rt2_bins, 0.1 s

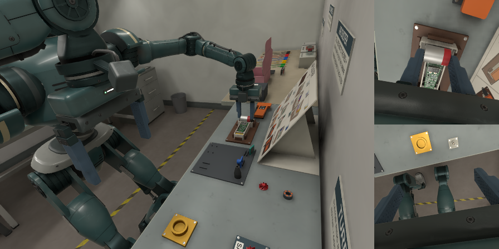R 385 -160 267, 0 0 -100, 0 -100 0, 110. L 443 393 53, -1 0 -100, 100 -1 -1, 39. Base. Camera 633 -327 445, -49 73 -48, 87 47 -16

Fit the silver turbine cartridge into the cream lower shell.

0 128 128 128 128 128 128 0 128 128 126 128 128 128 179 128 128 128
